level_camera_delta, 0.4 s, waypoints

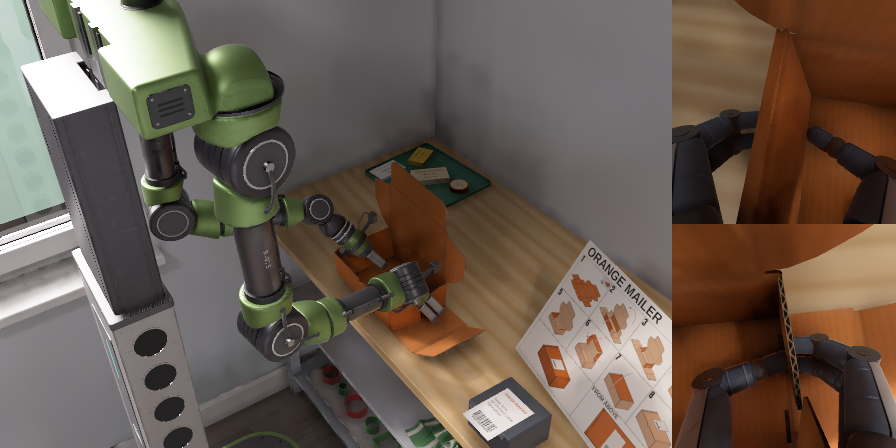R 151 1285 1345, 45 85 25, 51 -1 -86, 0, tips 0 -2 122, 12 10 129, -12 11 131. L 29 1272 1537, 45 78 43, 58 11 -81, 40, tips 0 31 129, 12 -26 130, -12 -26 130. Base. Camera 1296, -4 60 80, 100 6 0

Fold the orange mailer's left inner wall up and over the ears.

R498509500500500502500t500511495i500484492m500483489 L502513496497502501489t500491497i500508497m500507498 B500500500
